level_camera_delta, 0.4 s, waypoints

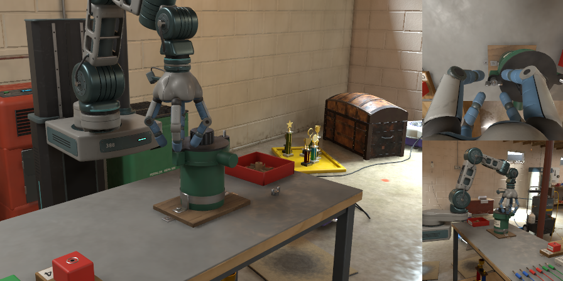R -74 293 1066, 0 100 0, 100 0 -1, 53, tips 0 -36 157, 38 0 158, 0 36 158, -36 0 158. Base. Camera 486, 0 27 96, 100 0 0

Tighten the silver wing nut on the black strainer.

R497501506500500500501t500500500i499500500m500501500r500500500 B500500500
